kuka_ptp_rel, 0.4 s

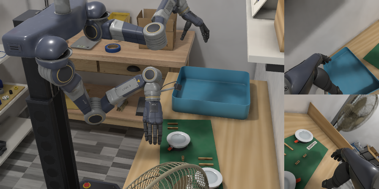R joints -59 32 37 96 -63 -114 70, 433 -128 980, -1 1 -100, 25 -97 -1, 80, tips 15 -1 125, 21 94 125, 4 94 125, -13 95 122, -27 94 107. L joints -12 93 71 91 -57 -100 -71, 513 400 1181, 0 0 -100, -100 0 0, 96, tips 15 12 123, 21 -106 124, 4 -106 125, -13 -107 122, -28 -104 102. Torso joints 661. Base. Camera 650 -1193 1839, -21 82 -52, 97 23 -2

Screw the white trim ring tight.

R: PTP_REL {A1 -0.21, A2 -0.12, A3 0.51, A4 0.19, A5 0.08, A6 0.01, A7 0.32}
R: GRIP(80.2)
L: PTP_REL {A1 -0.07, A2 -0.19, A3 0.14, A4 0.14, A5 0.14, A6 0.13, A7 -0.09}
SET_torso({t1 1.7})
